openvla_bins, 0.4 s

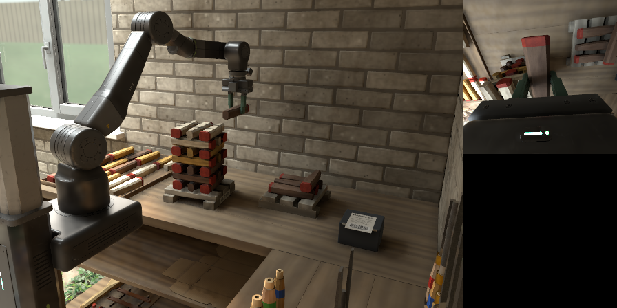R 22 -172 1562, -1 96 29, 89 14 -43, 39. Base. Camera 625, 1 -96 -29

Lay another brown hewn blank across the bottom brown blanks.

190 174 112 128 128 128 61 128 128 128
